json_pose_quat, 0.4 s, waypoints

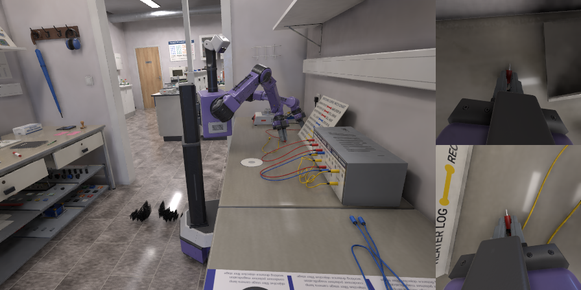R 478 -85 17, 8 -42 -91, -98 -18 0, 15. L 718 119 18, 37 -21 -91, -51 -86 0, 12. Base. Camera -121 -1499 486, 11 94 -31, 99 -14 -6
{"right": {"position": [0.478, -0.085, 0.017], "rotation": [0.139, 0.751, -0.623, 0.167], "gripper": 0.015}, "left": {"position": [0.718, 0.119, 0.018], "rotation": [0.056, 0.942, -0.256, 0.209], "gripper": 0.012}, "base": [0.000, 0.000, 0.000]}

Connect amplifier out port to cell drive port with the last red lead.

{"right": {"position": [0.478, -0.085, 0.021], "rotation": [0.140, 0.751, -0.623, 0.167], "gripper": 0.000}, "left": {"position": [0.718, 0.119, 0.021], "gripper": 0.000}}
